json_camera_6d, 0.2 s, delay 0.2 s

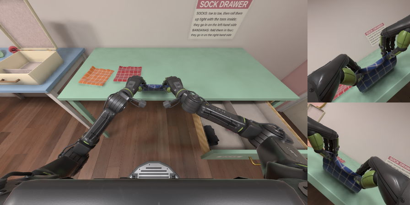R 65 -95 604, -31 -1 95, -19 -98 -7, 0, tips 18 41 123, 20 56 127, 5 54 125, -13 49 122, -27 50 109. L -59 -100 604, 30 -2 95, -19 98 8, 0, tips 18 -42 123, 20 -55 127, 5 -51 124, -12 -47 122, -28 -49 110. Base. Head 0 52. Camera 694, 0 -61 -79
{"right": {"position": [0.065, -0.095, 0.604], "rotation": [-0.931, 0.202, -0.304, -0.188, -0.979, -0.074], "gripper": 0.000, "thumb": [0.018, 0.041, 0.123], "index": [0.020, 0.056, 0.127], "middle": [0.005, 0.054, 0.125], "ring": [-0.013, 0.049, 0.122], "little": [-0.027, 0.050, 0.109]}, "left": {"position": [-0.059, -0.100, 0.604], "rotation": [0.934, 0.208, -0.291, -0.192, 0.978, 0.085], "gripper": 0.000, "thumb": [0.018, -0.042, 0.123], "index": [0.020, -0.055, 0.127], "middle": [0.005, -0.051, 0.124], "ring": [-0.012, -0.047, 0.122], "little": [-0.028, -0.049, 0.110]}, "base": [0.000, 0.000, 0.000], "head": [0.000, 0.907]}

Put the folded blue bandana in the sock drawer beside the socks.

{"right": {"position": [0.065, -0.134, 0.583], "rotation": [-0.925, 0.196, -0.325, -0.215, -0.976, 0.023], "gripper": 0.000, "thumb": [0.019, 0.070, 0.108], "index": [0.019, 0.033, 0.116], "middle": [0.005, 0.047, 0.121], "ring": [-0.012, 0.048, 0.121], "little": [-0.027, 0.050, 0.109]}, "left": {"position": [-0.059, -0.138, 0.582], "rotation": [0.927, 0.197, -0.319, -0.214, 0.977, -0.019], "gripper": 0.000, "thumb": [0.020, -0.071, 0.108], "index": [0.019, -0.032, 0.117], "middle": [0.005, -0.044, 0.120], "ring": [-0.012, -0.047, 0.122], "little": [-0.028, -0.050, 0.110]}, "base": [0.000, 0.000, 0.000], "head": [0.000, 0.907]}
